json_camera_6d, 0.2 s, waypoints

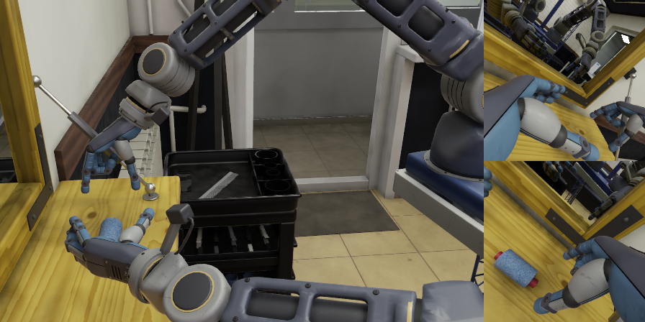R -223 41 801, 3 98 21, -99 6 -13, 47, tips 12 -1 105, 12 80 106, 5 37 62, -8 34 55. L -180 82 654, -19 -43 88, 98 -14 14, 81, tips 12 10 103, 18 -89 104, 4 -89 105, -11 -90 102. Camera 457, 0 -91 -42
{"right": {"position": [-0.223, 0.041, 0.801], "rotation": [0.140, 0.205, -0.969, -0.990, 0.056, -0.131], "gripper": 0.047, "thumb": [0.012, -0.001, 0.105], "index": [0.012, 0.080, 0.106], "middle": [0.005, 0.037, 0.062], "ring": [-0.008, 0.034, 0.055]}, "left": {"position": [-0.180, 0.082, 0.654], "rotation": [-0.065, -0.891, -0.450, 0.980, -0.142, 0.139], "gripper": 0.081, "thumb": [0.012, 0.010, 0.103], "index": [0.018, -0.089, 0.104], "middle": [0.004, -0.089, 0.105], "ring": [-0.011, -0.090, 0.102]}}

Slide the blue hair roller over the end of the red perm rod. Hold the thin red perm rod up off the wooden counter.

{"right": {"position": [-0.223, 0.005, 0.786], "rotation": [0.139, 0.206, -0.969, -0.990, 0.057, -0.130], "gripper": 0.055, "thumb": [0.012, -0.007, 0.105], "index": [0.013, 0.085, 0.105], "middle": [0.005, 0.037, 0.062], "ring": [-0.008, 0.034, 0.055]}, "left": {"position": [-0.180, 0.082, 0.654], "rotation": [-0.065, -0.891, -0.450, 0.980, -0.142, 0.139], "gripper": 0.081, "thumb": [0.012, 0.011, 0.104], "index": [0.018, -0.089, 0.105], "middle": [0.004, -0.089, 0.105], "ring": [-0.010, -0.090, 0.102]}}
